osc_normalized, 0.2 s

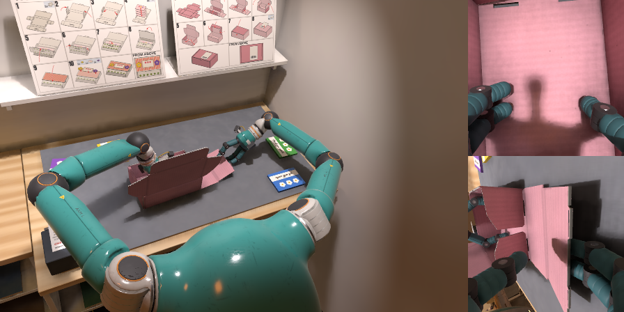R 555 -236 55, -5 82 -57, 4 -57 -82, 37, tips 0 -27 145, 12 26 147, -12 26 146. L 538 11 31, 3 -34 -94, -100 6 -5, 70, tips 0 44 145, 12 -43 147, -12 -43 147. Base. Camera -293 276 1024, 60 -40 -69, -44 -89 13

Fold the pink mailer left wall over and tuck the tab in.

[-0.003, 0.058, -0.021, 0.015, -0.001, 0.002, 0.42, 0.000, 0.000, 0.000, 0.000, 0.000, 0.000, 0.000, 0.000, 0.000, 0.000, 0.000, 0.000, 0.000, 0.000, 0.000, -0.17, 0.000, 0.000, 0.000, 0.000, 0.000, 0.000, 0.000, 0.000, 0.000, 0.000, 0.000, 0.000]
